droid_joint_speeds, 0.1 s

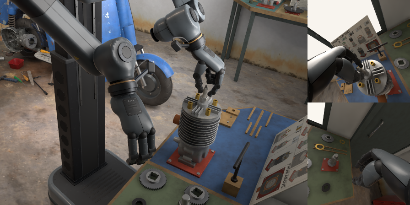R joints 82 83 -122 115 26 -42 109, 557 -338 262, -1 0 -100, 94 -34 -1, 28, tips 17 24 124, 26 69 125, 6 69 125, -15 69 121. L joints 34 15 -58 101 0 -104 89, 525 -6 279, 0 0 -100, -90 -44 0, 4, tips 17 -31 123, 25 -60 125, 6 -44 75, -13 -40 66. Torso joints 855. Base. Camera 910 -750 755, -52 66 -55, 75 66 9

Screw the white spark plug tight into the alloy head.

[0.00, 0.00, 0.00, 0.00, -0.01, 0.00, 0.01, 0.71, 0.000, 0.000, 0.000, 0.000, 0.000, 0.000, 0.000, 0.000, 0.000, 0.000, 0.000, 0.000, 0.03, 0.11, -0.06, 0.08, 0.09, 0.09, -0.03, 0.94, 0.000, 0.000, 0.000, -0.001, 0.012, 0.000, 0.000, 0.000, 0.000, 0.000, 0.000, 0.000, 0.002, 0.000, 0.000, 0.00]
